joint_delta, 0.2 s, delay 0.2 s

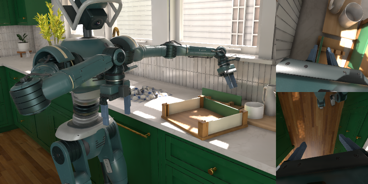R joints 86 52 -72 135 -81 102 -96, 307 -174 199, 0 0 -100, 0 100 0, 110. L joints 77 77 -83 39 -63 69 -60, 459 696 118, 46 -14 -88, -28 -96 0, 30. Torso joints 488. Base. Camera 893 -890 545, -55 79 -27, 83 56 -4

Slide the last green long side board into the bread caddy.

L502493500489493495506500 B500500500
